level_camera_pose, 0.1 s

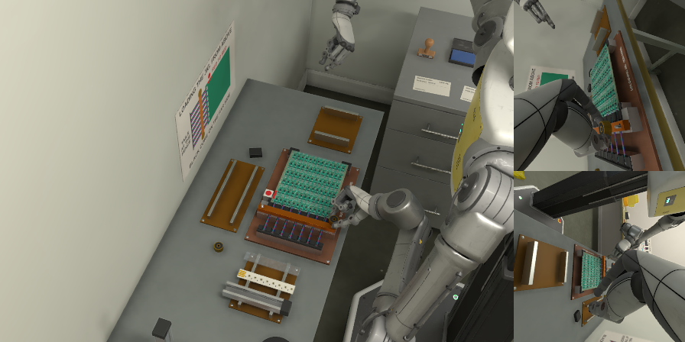R 227 1254 1464, -58 76 -27, 43 0 -90, 3, tips 16 37 135, 17 65 136, 7 47 80, -11 43 71. L 229 1373 976, -64 76 -11, 18 1 -98, 10, tips 15 -32 134, 17 -66 135, 7 -49 68, -11 -47 60. Base. Camera 1465, 1 77 64, 100 -1 0
R557814616442576473543500410003t500500500i500500500m500500500r500500500 L557843494436576489518501402010t500500500i500500500m500500500r500500500 B500500500

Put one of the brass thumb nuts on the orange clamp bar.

R557813616442576472543500410003m500500499r500500499 L557846494436577490518501402000t502480494i503516494
